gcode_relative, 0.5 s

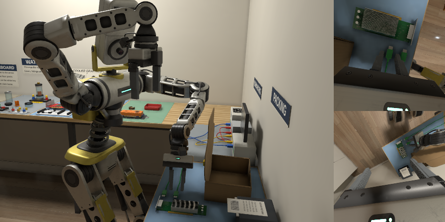R 370 -284 428, 0 0 -100, 0 100 0, 110. L 393 -106 31, 12 -39 -91, -96 -29 0, 31. Base. Camera 777 -997 596, -42 87 -27, 90 43 1

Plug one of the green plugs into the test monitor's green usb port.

T2 G91 G1 X0.4 Y-1.4 Z-15.2 A-1.2 B-0.6 C-0.2 S30.7
